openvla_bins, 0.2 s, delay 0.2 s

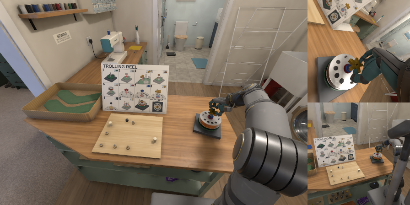R 315 51 641, -2 77 64, -31 -62 72, 12, tips 14 22 91, 15 55 92, 6 38 53. Base. Camera 566, 0 -77 -64

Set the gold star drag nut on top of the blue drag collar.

128 129 129 128 126 131 0 128 128 128 128 128 128 128 128 128 128 128 128
